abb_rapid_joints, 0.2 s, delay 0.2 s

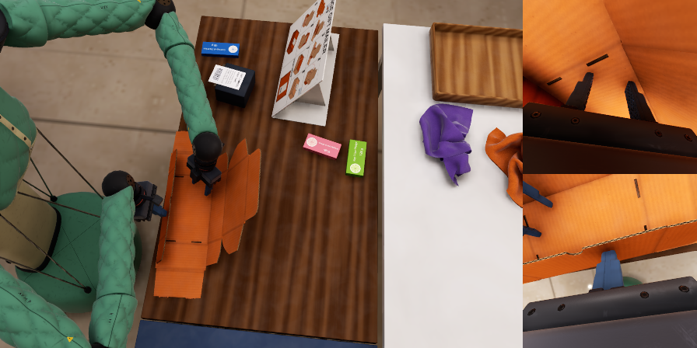R joints 74 32 -112 131 -146 85 -72, 519 -26 62, 42 0 -91, 2 -100 1, 0. L joints 54 42 -80 110 -107 78 -64, 618 96 17, -16 -21 -97, 78 -62 0, 50. Torso joints 738. Base. Camera 876 -509 1480, -4 42 -91, 99 11 0
T_ROB_R: MoveAbsJ [73.5,32.2,-111.8,131.4,-145.6,84.9,-72.3], vmax, fine, tool0;
T_ROB_R: g_MoveTo 0.0;
T_ROB_L: MoveAbsJ [54.0,42.4,-79.9,110.0,-106.7,77.9,-63.7], vmax, fine, tool0;
T_ROB_L: g_MoveTo 49.7;
Set_torso [738.2];
Set_base [0.0,0.0,0.0];

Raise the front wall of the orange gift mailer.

T_ROB_R: MoveAbsJ [73.0,32.2,-112.2,128.6,-146.4,82.7,-73.6], vmax, fine, tool0;
T_ROB_L: MoveAbsJ [53.6,42.4,-80.2,109.8,-107.0,77.5,-64.2], vmax, fine, tool0;
T_ROB_L: g_MoveTo 50.0;
Set_base [-0.1,-0.1,0.0];
